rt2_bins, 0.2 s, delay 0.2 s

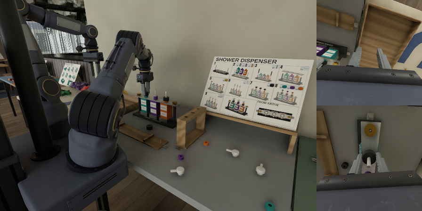R 574 99 156, 0 0 -100, 99 14 0, 32. L 372 298 280, 0 0 -100, -19 98 0, 38. Base. Camera -163 -608 444, 72 60 -35, 63 -77 -2

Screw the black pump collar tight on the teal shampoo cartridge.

0 128 128 128 128 128 64 148 128 128 128 128 128 128 167 128 128 128
